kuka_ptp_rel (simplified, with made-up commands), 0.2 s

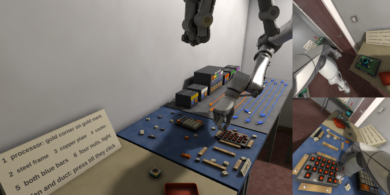R joints -39 63 -20 131 10 -31 35, 294 -394 50, 1 1 -100, 95 31 1, 3, tips 17 36 122, 19 65 124, 7 48 73, -11 45 65. L joints 98 46 -63 85 -108 88 -121, 672 47 521, 0 0 -100, -100 0 0, 104, tips 9 10 133, 25 -112 135, 6 -113 135, -11 -113 131. Torso joints 861. Base. Camera 874 288 542, -28 -89 -36, -95 32 -4

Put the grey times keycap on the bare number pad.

R: PTP_REL {A1 -3.92, A2 -8.18, A3 2.41, A4 1.31, A5 -5.75, A6 -4.57, A7 3.14}
R: GRIP(0.2)
L: PTP_REL {A1 -0.06, A2 -0.10, A3 -0.05, A4 -0.14, A5 -0.06, A6 -0.08, A7 -0.05}
